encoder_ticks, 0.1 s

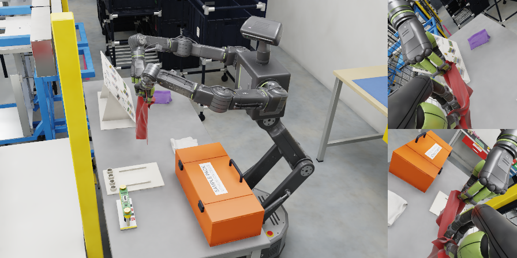R joints 100 16 -74 46 113 -87 -51, 590 -61 285, 1 0 -100, 6 100 0, 0, tips 16 43 122, 24 58 124, 6 57 124, -10 43 56, -22 42 51. L joints 106 21 -88 51 125 -80 -49, 589 75 288, 0 -1 -100, -14 99 -1, 0, tips 16 -44 122, 23 -58 125, 7 -56 124, -10 -43 56, -22 -42 51. Torso joints 419. Base. Camera 838 1737 1257, -23 -80 -55, -97 25 3
3181,2231,1210,2577,3333,1056,1462,0,16,43,122,24,58,124,6,57,124,-10,43,56,-22,42,51,3249,2283,1042,2629,3475,1140,1490,0,16,-44,122,23,-58,125,7,-56,124,-10,-43,56,-22,-42,51,419,0,0,2048

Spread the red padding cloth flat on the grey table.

3181,2231,1210,2577,3333,1056,1462,0,17,58,116,22,51,122,6,50,121,-10,42,56,-21,42,51,3249,2283,1042,2629,3474,1140,1490,0,18,-58,116,22,-50,121,6,-50,121,-11,-42,56,-21,-41,51,419,0,0,2048
